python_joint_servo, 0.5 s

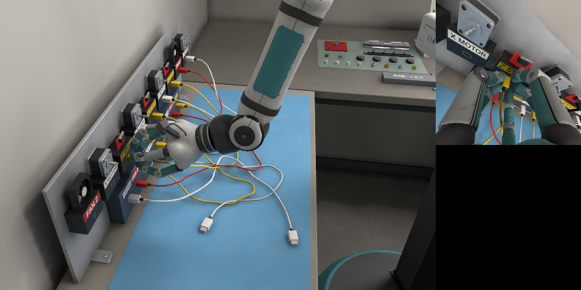R joints -7 65 93 34 -50 96, 797 -14 154, 87 -32 -37, -44 -85 -29, 24, tips 0 -20 146, 19 -6 146, 11 16 146, -11 17 147, -19 -8 146. Torso joints 896. Camera 723 708 688, -10 -80 -59, -99 14 -1
arm.servo_j([-0.126, 1.141, 1.629, 0.593, -0.868, 1.674])
arm.gripper.move(0.024)
arm.move_thumb(0.000, -0.020, 0.146)
arm.move_index(0.019, -0.006, 0.146)
arm.move_middle(0.011, 0.016, 0.146)
arm.move_ring(-0.011, 0.017, 0.147)
arm.move_little(-0.019, -0.008, 0.146)
torso.move(0.896)

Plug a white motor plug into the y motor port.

arm.servo_j([-0.092, 1.005, 1.881, 0.264, -0.884, 1.788])
arm.gripper.move(0.049)
arm.move_thumb(0.000, -0.033, 0.147)
arm.move_index(0.031, -0.010, 0.146)
arm.move_middle(0.019, 0.026, 0.146)
arm.move_ring(-0.019, 0.026, 0.147)
arm.move_little(-0.030, -0.009, 0.147)
